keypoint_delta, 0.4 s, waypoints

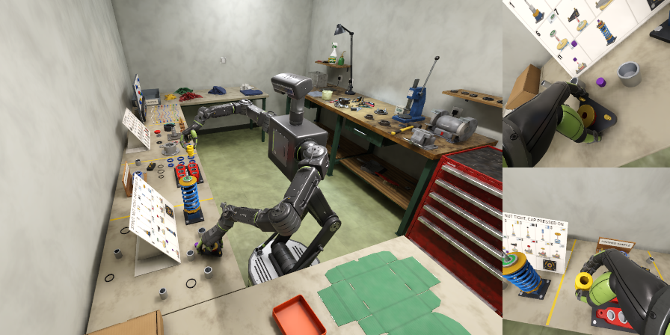R -359 621 1272, 9 87 -49, -99 1 -17, 31, tips 16 22 124, 24 67 125, 7 68 125, -10 43 56, -22 42 51. L -186 903 776, 0 100 -1, 94 0 33, 80, tips 15 -1 125, 24 -96 126, 6 -96 125, -10 -43 55, -22 -42 51. Base. Camera 929, 0 51 86, 100 0 0

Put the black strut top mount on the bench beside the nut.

R501500501484499496513499501t501521495i499489498m500490496r500499501l501499501 L500504501486500494513500504t501465497i496517501m502518499r500501500l500500500 B500500500
